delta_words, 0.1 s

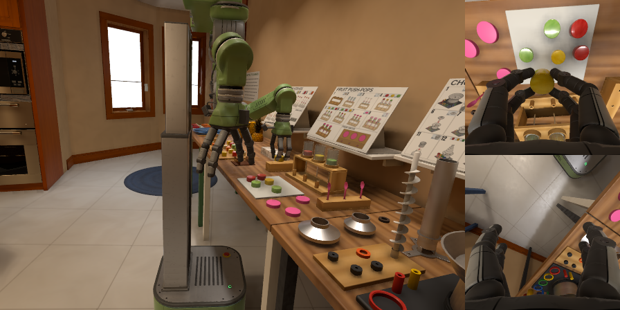R -4 177 621, 0 100 0, 65 0 76, 126, tips 18 -74 147, 18 74 147, -18 74 147, -18 -74 147. L 213 266 1083, 0 100 -1, -22 1 97, 23, tips 19 19 146, 18 -20 146, -18 -20 146, -18 19 146. Base. Camera 415, 1 24 97, 100 -5 0

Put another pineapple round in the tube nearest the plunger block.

R right 0 tipaway 0i500500500m500500500 L right 32 up 28 away 33 tipaway 1 close 15t500496499i500505499m500505499r500495499 B500500500
